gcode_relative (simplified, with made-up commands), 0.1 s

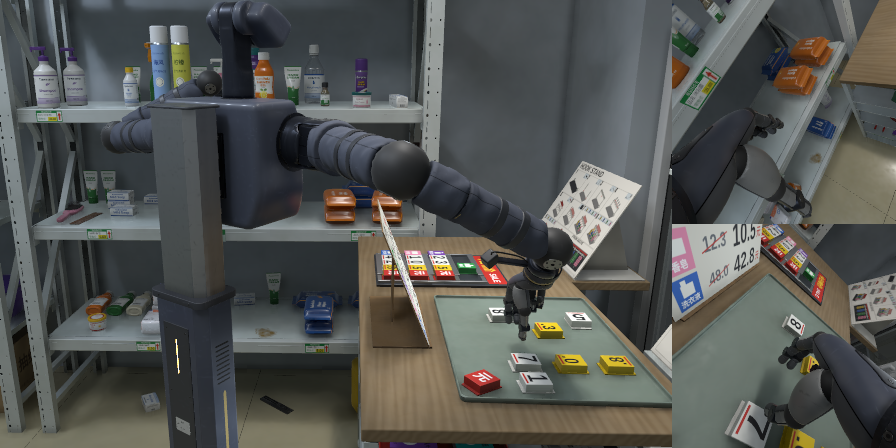R 172 -625 69, 1 1 -100, 83 56 1, 56, tips 15 11 124, 23 82 126, 6 82 125, -10 40 66, -21 39 60. L 384 325 329, 0 0 -100, -100 0 0, 96, tips 15 12 123, 21 -106 124, 4 -106 125, -12 -107 122, -28 -104 102. Base. Camera -928 -967 571, 79 56 -26, 58 -81 0

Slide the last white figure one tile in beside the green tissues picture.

T1 G91 G1 X-21.1 Y-15.9 Z-1.0 A0.0 B0.0 C0.0 S56.0
